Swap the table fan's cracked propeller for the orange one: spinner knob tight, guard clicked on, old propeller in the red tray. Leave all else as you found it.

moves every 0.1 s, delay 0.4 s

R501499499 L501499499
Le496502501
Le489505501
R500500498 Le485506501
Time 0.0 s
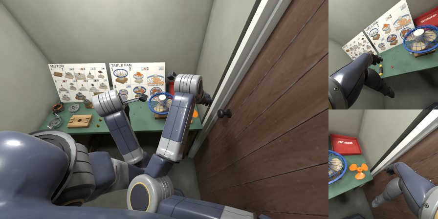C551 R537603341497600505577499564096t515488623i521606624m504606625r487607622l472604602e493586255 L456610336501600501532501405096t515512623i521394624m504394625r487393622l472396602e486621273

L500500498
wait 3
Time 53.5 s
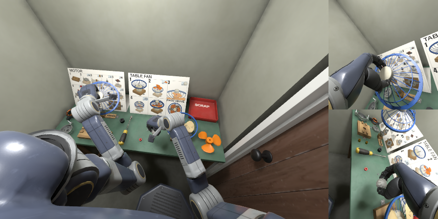C551 R487648331500600500428500570025t515526624i524565625m506567626r490543556l478542551e538623251 L412607364480584551543554428038t515480624i524427625m507428626r490457556l478458551e469627271

R500523498500517500500
R500518499501513500500
R501513499501509500500
R501511499500505500500
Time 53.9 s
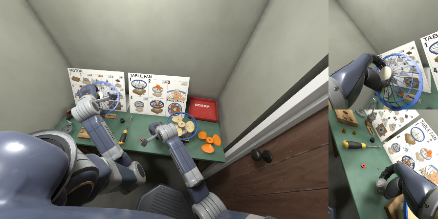C551 R487661331500600500452500587025t515526624i524565625m506567626r490543556l478542551e540626244 L412607364480584551543554428038t515480624i524427625m507428626r490457556l478458551e469627271

R501512499
R501512499
R501513498
R500512498
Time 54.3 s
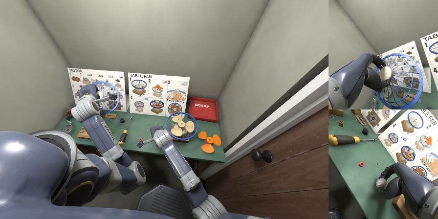C551 R487669331500600500468500595025t515526624i524565625m506567626r490543556l478542551e540626242 L412607364480584551543554428038t515480624i524427625m507428626r490457556l478458551e469627271

R500511499
R501506499
R501501499
hold
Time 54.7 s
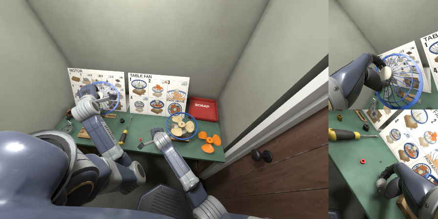C551 R487674331500600500468500595025t515526624i524565625m506567626r490543556l478542551e540626242 L412607364480584551543554428038t515480624i524427625m507428626r490457556l478458551e469627271

hold
Rt501513497i499493498m500493498
R501500499500499500500t500501500i500499500m500499500
R501499499t500499500i500502500m500501500
R501497498t500498500i500503500m500503500
R501486498t500497500i500504500m500504500e496499499
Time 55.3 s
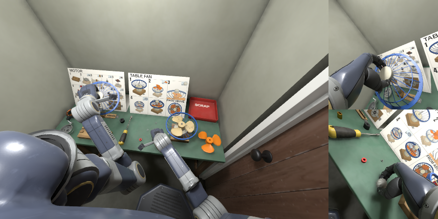C551 R487676331500600500468500595025t515526624i524565625m506567625r490543556l478542551e541626242 L412607364480584551543554428038t515480624i524427625m507428626r490457556l478458551e469627271

R500472499500501500500t500493500i500508500m500508500r500499502l500499501
R500460499500503501500t500489500i500512500m500511500r500498506l501497503
R501454498501505502500t500492500r500499504l501498505
R501453499502509504500m500504500r500497504
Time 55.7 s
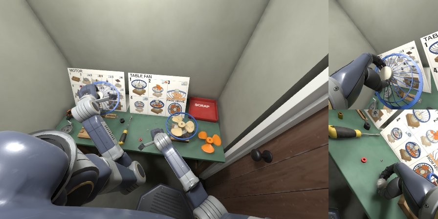C551 R487676331500600500467500595030t515523625i524568625m506569626r490543556l478542551e541626242 L412608364480584550543554428038t515480624i524427625m507428626r490457556l478458551e469627271

R502455499502514506500r500499505l500500502
R503456499502516508500l500500502
R506459499502516508500
R513465502502516507500r500500502l500500502
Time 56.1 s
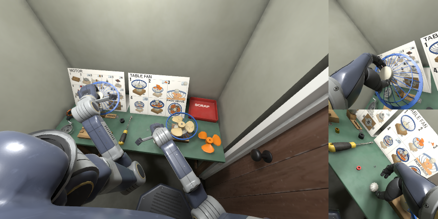C551 R487658331497600502473498596051t515514625i524579626m506580626r490541560l479539555e539626242 L412608364480584551543554428038t515480624i524427625m507428626r490457556l478458551e469627271

R519472504502516507500l500500502
R522481505502514507500
R522489505502511505500
R514495502501506502500
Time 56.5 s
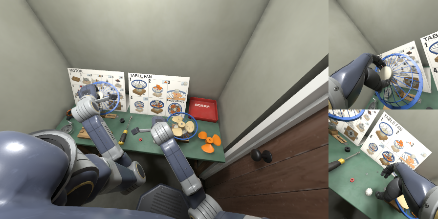C551 R489639331487599507497493600052t515513625i524580625m506580626r490540565l479539557e536625243 L412608364480584551543554428038t515480624i524427625m507428626r490457556l478458551e469627271

R505499500500502501500
hold
hold
hold
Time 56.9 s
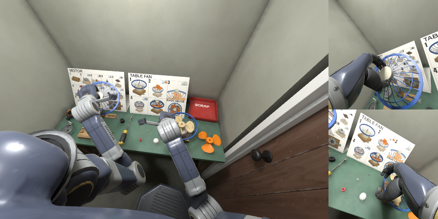C551 R497632334480597513517491598052t515513625i524580625m506580626r490540566l478539559e536625243 L412608364480584551543554428038t515480624i524427625m507428626r490457556l478458551e469627271

hold
R500499499
hold
R500499499
hold
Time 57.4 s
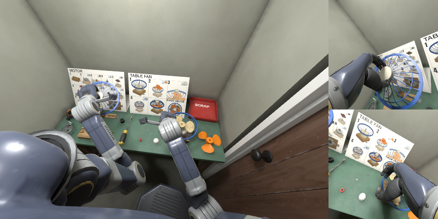C551 R498632334480597513518491598052t515513625i524580625m506580626r490540566l478539559e537625243 L412608364480584551543554428038t515480624i524427625m507428626r490457556l478458551e469627271

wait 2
Rt500498501i499504501m500496498
Rt500490501i497512501m499479487
Rt500481500i494519500m499466468
Rt500479498i494519498m500470460
Rt500485497i494513497m501484467
Ri497506498m501496480
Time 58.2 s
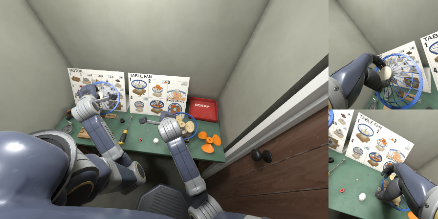C551 R497632335480597513518491598054t515512625i523583626m506578624r490540566l478539559e536625243 L412608364480584551543554428038t515480624i524427625m507428626r490457556l478458551e469627271

hold
Rm500500495
Rm500500498
hold
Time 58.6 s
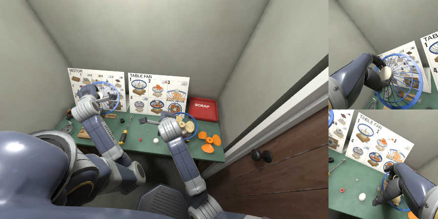C551 R497632334480597513518491598069t515490624i516604624m506543582r490540566l478539559e536625243 L412608364480584551543554428038t515480624i524427625m507428626r490457556l478458551e469627271

R502500499501501500500t500510501i499496501 Lt504457483m499520492
R509500501501504502500t500518502i499489502
R517500503501507505500i500489501
R525500505502510508500t500514500i500487500
R531501507502513509500t500511500i500489500
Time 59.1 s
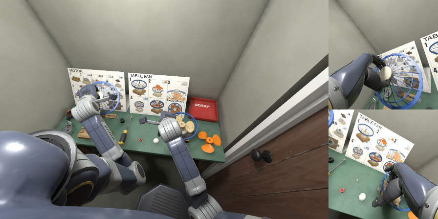C551 R497632335480597513518491598071t515488623i515605624m506543575r490540566l478539559e536625243 L412608364480584551543554428038t515480624i524427625m507428626r490457556l478458551e469627271

R533501508502514510500t500504500i500488500
R533502508503515510500t500504500i500495500
R533502507503515510500i500496500
R531503507503514510500t500503500i500497500m500500499
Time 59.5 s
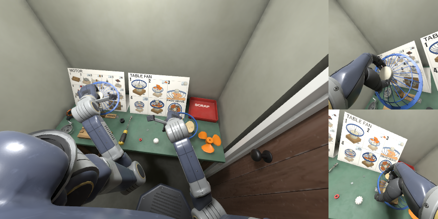C551 R505632337473595518531491595044t515508624i515590625m506543575r490540566l478539559e539626241 L412608364480584551543554428037t515480624i524427625m506428626r490457556l478458551e469627271

R528505506502514510500t501511499i501488499m500500497r500501498l501500499
R524509505502513509500t500502500i500496500m500500499r500501500l501500501
R517518503502510507500t500498500i500502500m500500501l500500501
R510525501501507504500r500500501l500500501
